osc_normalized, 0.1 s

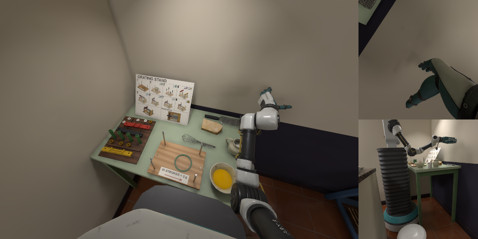R 650 -350 1153, 56 -83 -4, 82 56 -10, 96, tips 15 -12 123, 21 106 124, 4 106 125, -13 107 122, -28 104 102. Base. Head 14 49. Camera 68 16 1549, 64 16 -75, 25 -97 0

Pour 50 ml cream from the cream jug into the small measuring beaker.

[-0.002, 0.058, -0.088, 0.234, 0.039, -0.012, -1.00, 0.000, 0.000, 0.000, 0.000, 0.000, 0.000, 0.000, 0.000, 0.000, 0.000, 0.000, 0.000, 0.000, 0.000, 0.000, 0.000, 0.000, 0.000, 0.000, 0.000]
